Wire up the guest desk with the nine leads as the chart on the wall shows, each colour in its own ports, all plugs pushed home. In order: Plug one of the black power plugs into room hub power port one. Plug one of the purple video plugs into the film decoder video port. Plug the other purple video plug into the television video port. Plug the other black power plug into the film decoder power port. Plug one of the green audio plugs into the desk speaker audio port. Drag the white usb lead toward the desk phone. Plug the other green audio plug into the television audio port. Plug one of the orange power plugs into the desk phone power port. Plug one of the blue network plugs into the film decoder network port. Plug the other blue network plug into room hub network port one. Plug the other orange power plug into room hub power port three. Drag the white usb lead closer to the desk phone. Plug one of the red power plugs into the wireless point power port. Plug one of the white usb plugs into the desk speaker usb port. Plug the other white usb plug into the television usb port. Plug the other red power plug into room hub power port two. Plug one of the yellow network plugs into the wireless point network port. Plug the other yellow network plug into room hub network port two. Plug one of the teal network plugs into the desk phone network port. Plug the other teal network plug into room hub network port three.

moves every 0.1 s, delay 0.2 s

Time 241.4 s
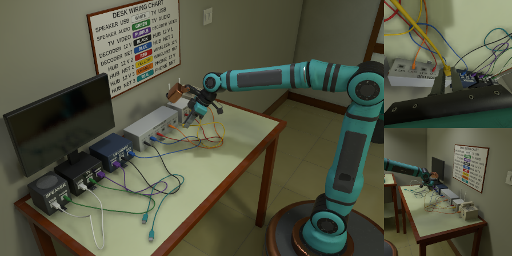C533 R490696560447585499501499400015

R479537524501526500500
R473537522501526500500
R470533522501524500500
R469528522501522500500
R472522520501519500500
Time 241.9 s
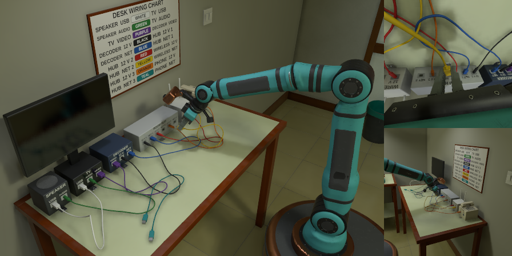C533 R483709574451585518465500406015

R477516517501516500500
R483510511500511501500
R490505506
hold
R500499500501501500500
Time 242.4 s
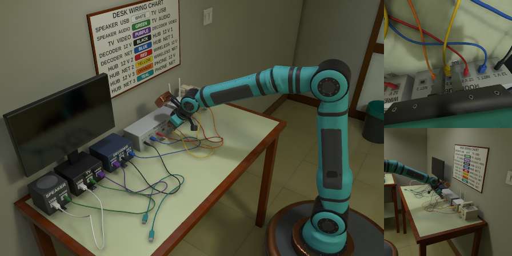C533 R472719582457585530442500418015

hold
R501499499
R501499499500500500500
hold
hold
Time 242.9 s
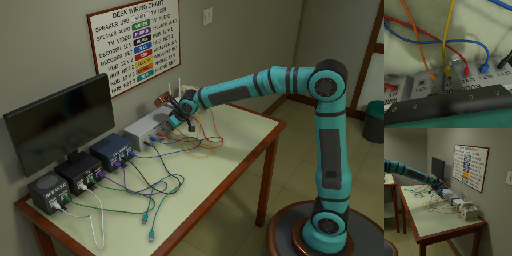C533 R471719583458585532440500420015

hold
R500498500
R498498502
R495498503
R494499503
R494499503
R495498503
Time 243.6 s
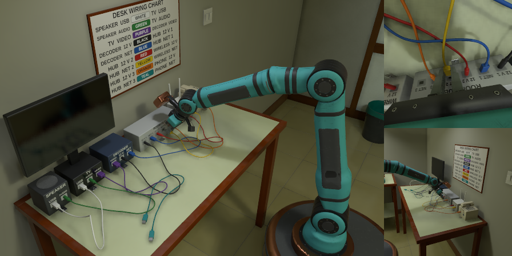C533 R470719583458585531440500420015

R495498504
R495498504
R495498504
R494498505
R493498505501500501500
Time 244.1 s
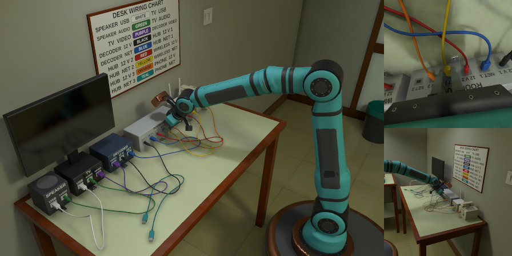C533 R468719585458585531440500420015

R493498505
R493499505
hold
R498498502
R499498500
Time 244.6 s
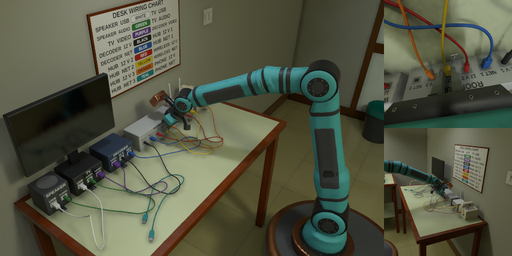C533 R466719586458585531441500420015

R501498500
hold
hold
hold
R501498499500500500500
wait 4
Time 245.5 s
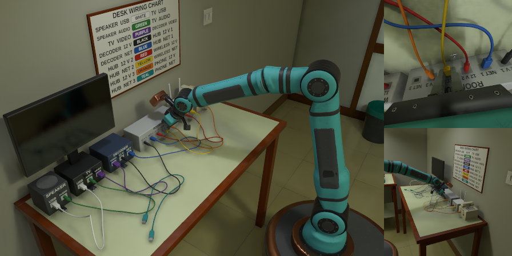C533 R466719586458585531441500420015

hold
hold
hold
R501498499500500500512
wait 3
R501498499500499500500
R503492496500496500500
R504485491500493500500
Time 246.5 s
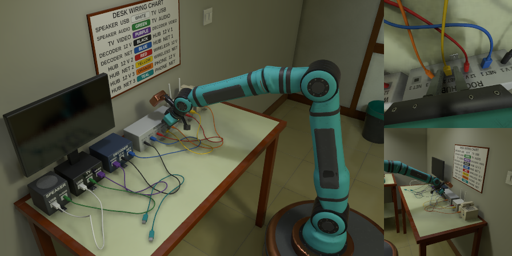C533 R466719586458585531441500420027

R506478481500487500500
R506476470500483499500
R506476459499479499500
R505479451499476498500
R503483445499475498500
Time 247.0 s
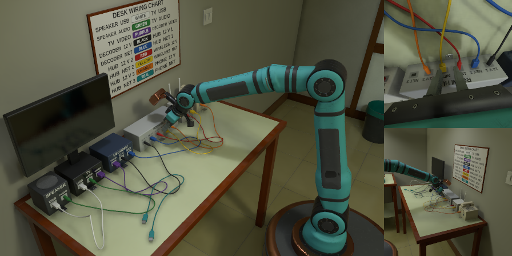C533 R467713580454585525453500412027

R502485441499474498500
R501488437499474498500
R501490436499474498500
R500492434499475498500
R499494433499475497500
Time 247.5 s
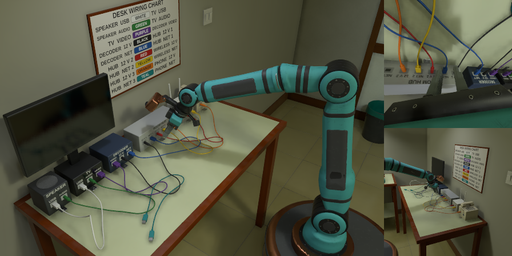C533 R468707557451587508486501401027

R499495432499474497500
R499497431499474497500
R499498430499474498500
R498498429500474498500
R498499429500474498500
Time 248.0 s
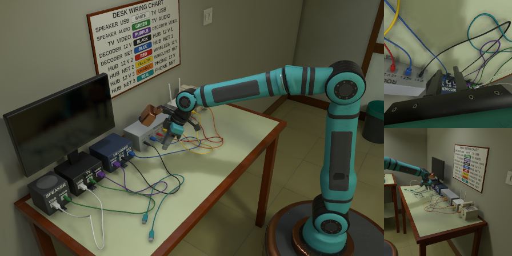C533 R468706531455589491521501402027

R497500429500474498500
R497501429500474498500
R497501429500474498500
R498500430501475498500
R498501431501475498500
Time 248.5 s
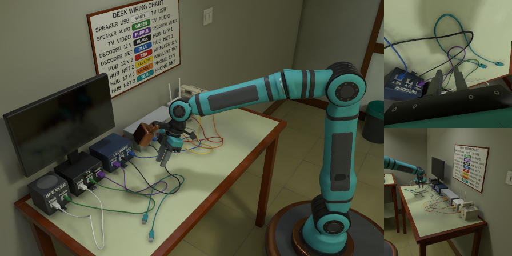C533 R466706503463590477554501416027

R498502432501474498500
R497503433501474498500
R497503434501474498500
R498504435501474498500
R498505437501474498500
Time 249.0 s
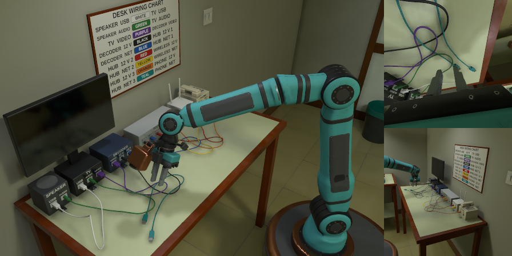C533 R465707476475592469580501440027

R498505440501475499500
R498507443502475499500
R498508447502475499500
R498510455502476499500
R499511464501479499500
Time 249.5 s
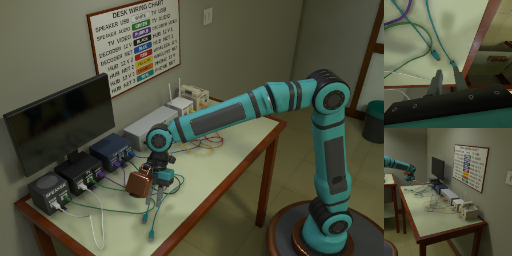C533 R464710452489593465596500471027

R499511476501483500500
R500509485500487500500
R501506493500491500500
hold
hold
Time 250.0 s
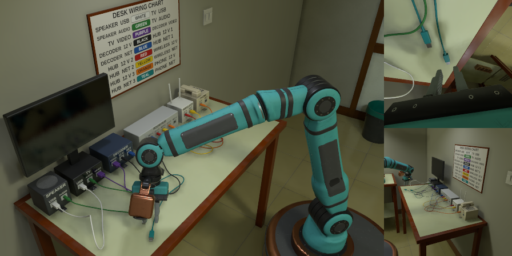C533 R463714440499594466600500497027

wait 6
R500498501
hold
hold
R501499501
hold
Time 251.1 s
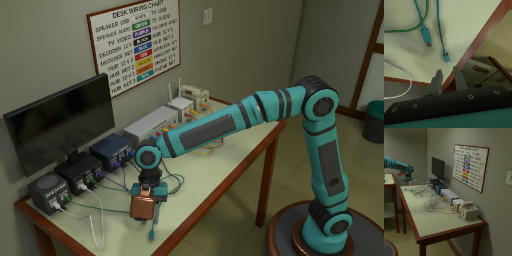C533 R463715439500594465600500500027

hold
R501502500497500500500
R500507500494501500500
R500515500489501500500
R500521500486501500500
R500526499486500500500
R500526499488500500500
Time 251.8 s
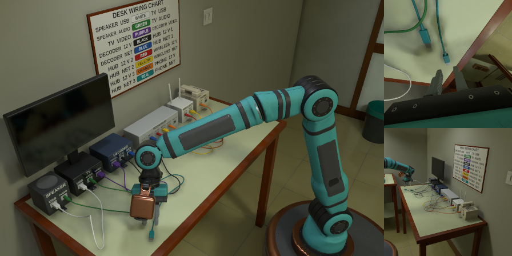C533 R463717439500592460600500499027

R500524499
R501518500496500500500
R501511500
R501504500499500501500
R501501500
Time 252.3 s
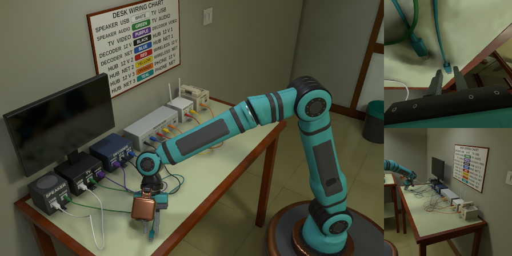C533 R463727439500585448600499499027

hold
hold
hold
hold
R501499500500500500473
hold
